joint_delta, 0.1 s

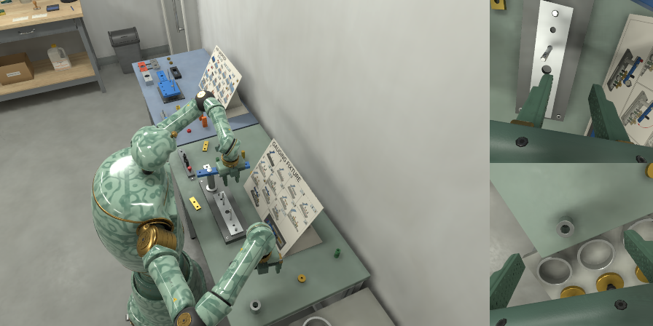R joints 138 78 -109 118 -121 129 -93, 390 -384 211, 0 -1 -100, 100 -6 0, 110. L joints 123 23 -97 113 143 -103 37, 396 58 183, -1 3 -100, 99 14 -1, 41. Torso joints 280. Base. Camera 226 -871 1252, 17 68 -71, 97 -26 -2

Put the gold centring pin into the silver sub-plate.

R500500500500500501500500 L519551500447545440432500
